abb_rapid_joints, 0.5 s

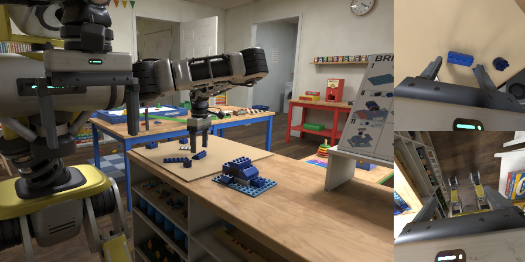R joints 109 11 -78 112 -67 97 -76, 278 20 1049, 0 0 -100, 0 -100 0, 110. L joints 108 55 93 121 -89 -70 24, -70 517 851, 0 0 -100, 34 -94 0, 78. Torso joints 360. Base. Camera 676 -103 1144, -75 61 -23, 63 78 1
T_ROB_R: MoveAbsJ [108.8,11.3,-77.7,111.6,-66.8,97.4,-76.2], vmax, fine, tool0;
T_ROB_R: g_MoveTo 110.0;
T_ROB_L: MoveAbsJ [107.7,54.8,93.0,121.2,-89.5,-69.8,24.0], vmax, fine, tool0;
T_ROB_L: g_MoveTo 77.5;
Set_torso [359.5];
Set_base [0.0,0.0,0.0];

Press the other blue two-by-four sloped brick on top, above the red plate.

T_ROB_L: MoveAbsJ [107.9,56.0,96.2,120.6,-87.7,-66.8,23.4], vmax, fine, tool0;
Set_base [-0.2,0.0,0.0];
